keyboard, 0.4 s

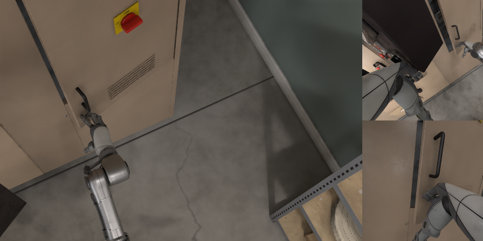R -255 1669 544, -56 76 33, 0 -40 92, 104, tips 9 -10 133, 25 112 135, 6 113 135, -11 114 131. L -430 1351 81, 0 100 0, 45 0 -89, 104, tips 9 10 133, 25 -112 135, 6 -113 135, -11 -113 131. Camera 2569, 5 94 34, 100 -5 0

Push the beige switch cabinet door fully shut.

R> a43 f1 w55 i1 e1 l2
